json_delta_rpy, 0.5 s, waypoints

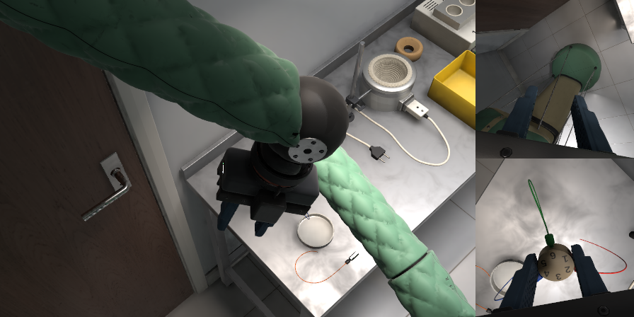R 785 -176 161, 13 11 -99, 99 9 14, 39. L 446 -134 566, -13 34 -93, 4 -94 -35, 40. Camera 158 -187 1190, 52 9 -85, 8 -100 -6

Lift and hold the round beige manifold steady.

{"right": {"position": {"x": -41.1, "y": -125.6, "z": 17.1}, "rotation": {"roll": 22.6, "pitch": -2.5, "yaw": -30.7}, "grip": 0.27}, "left": {"position": {"x": 93.2, "y": -72.9, "z": -82.4}, "rotation": {"roll": 3.1, "pitch": 7.0, "yaw": 6.6}}}
